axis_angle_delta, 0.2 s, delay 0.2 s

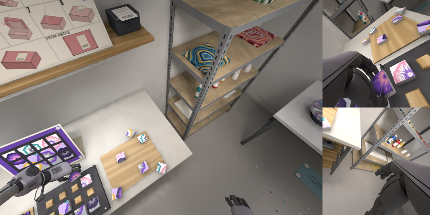R 214 -319 182, 0 -16 -99, 98 18 -3, 96, tips 15 -12 123, 26 105 124, 5 106 125, -16 106 122, -40 102 103. L 211 534 84, 0 1 -100, -81 58 0, 50, tips 15 -13 124, 23 -79 125, 5 -78 125, -12 -43 56, -28 -40 51. Base. Camera 228 14 956, 52 11 -85, 21 -98 0

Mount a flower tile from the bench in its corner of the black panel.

right position: 0.0 0.0 0.0; rotation: -0.99 0.07 -0.09 0.1; thumb: 0.0 0.0 0.0; ring: 0.0 0.0 0.0
left position: -11.0 5.7 0.1; rotation: -0.02 0.01 -1.00 8.3; gripper: 3.5; thumb: 0.1 -1.7 -0.2; index: -0.1 0.7 -0.1; middle: 0.0 0.7 -0.2; ring: 0.0 0.0 0.0; little: 0.0 0.0 0.0
base: 0.0 0.0 0.0
